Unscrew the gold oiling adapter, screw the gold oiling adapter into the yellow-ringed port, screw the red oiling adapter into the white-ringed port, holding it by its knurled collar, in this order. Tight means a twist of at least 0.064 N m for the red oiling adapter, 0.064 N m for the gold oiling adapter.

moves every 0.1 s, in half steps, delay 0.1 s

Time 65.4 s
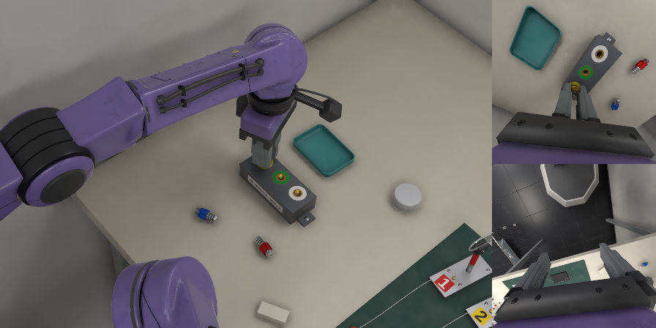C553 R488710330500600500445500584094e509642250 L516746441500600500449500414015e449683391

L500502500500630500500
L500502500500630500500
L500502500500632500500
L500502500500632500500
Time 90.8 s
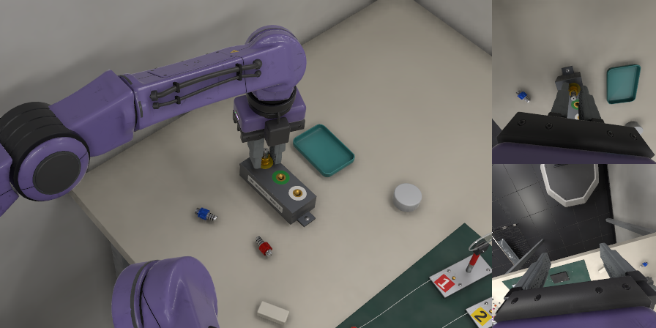C553 R488710330500600500445500584094e509642250 L516747441500600500592500540022e447683393

L500498500499368498500
L500500500499370498500
L500500500499368498500
L499500498498368501500
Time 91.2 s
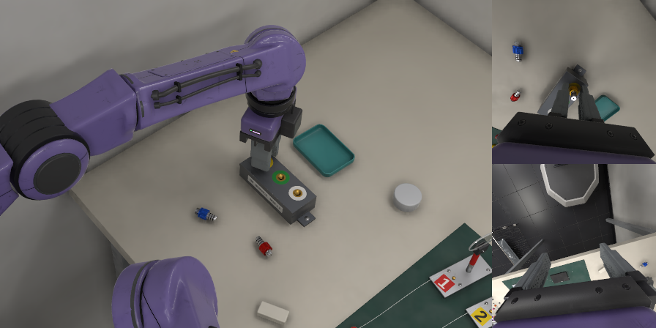C553 R488710330500600500445500584094e509642250 L516747441501600501531499595022e447682392

L500500500498368501500
L500500500498370501500
L500500500500370500500
L500500500500368500500
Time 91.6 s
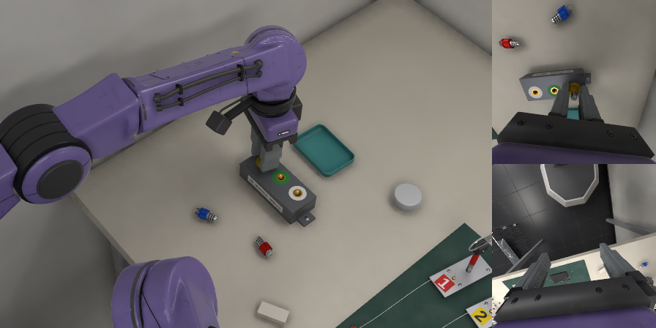C553 R488710330500600500445500584094e509642250 L516747441500600500450500587022e448683392

L499500498500368500500
L500500500499368498500
L500500500499370498500
L500498500499370498500
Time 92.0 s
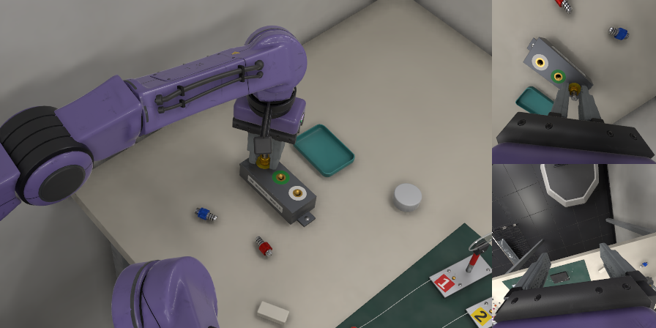C553 R488710330500600500445500584094e509642250 L516747441500600500402500521022e448683391

L500498500500368500500
L500498500500368500500
L500500500500368500500
L500500500499376498500
